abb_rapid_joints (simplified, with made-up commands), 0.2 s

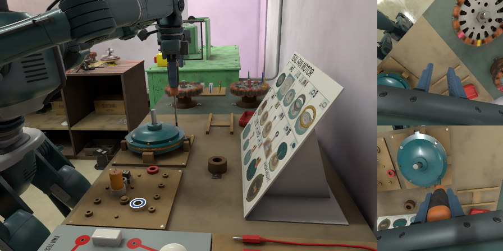R joints 105 -6 -92 68 -73 92 -112, 442 106 188, -2 0 -100, -12 99 0, 29. L joints 99 70 -81 109 99 -105 -15, 405 343 195, 0 0 -100, 82 57 0, 30. Torso joints 334. Base. Camera 616 -747 386, -15 92 -36, 99 14 -5
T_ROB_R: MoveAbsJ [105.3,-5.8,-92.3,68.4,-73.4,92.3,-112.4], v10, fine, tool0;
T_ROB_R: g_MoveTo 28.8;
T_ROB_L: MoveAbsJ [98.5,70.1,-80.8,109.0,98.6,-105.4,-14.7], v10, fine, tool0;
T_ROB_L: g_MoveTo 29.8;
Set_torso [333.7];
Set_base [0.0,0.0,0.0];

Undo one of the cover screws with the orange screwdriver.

T_ROB_R: MoveAbsJ [105.1,-5.9,-91.5,68.2,-73.9,93.1,-119.7], v20, fine, tool0;
T_ROB_R: g_MoveTo 0.5;
